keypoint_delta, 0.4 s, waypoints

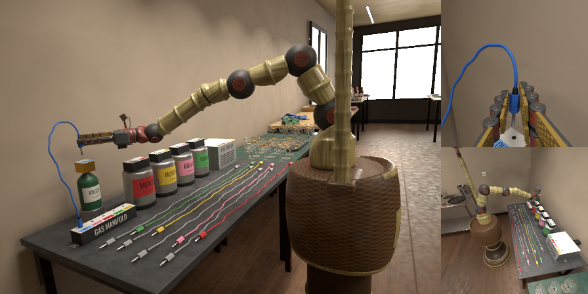R -557 180 1126, -97 1 -25, -25 0 97, 16. Base. Camera 1265, -1 21 98, 100 6 0

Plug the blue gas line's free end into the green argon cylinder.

R498507500497500515505500484 B500500500
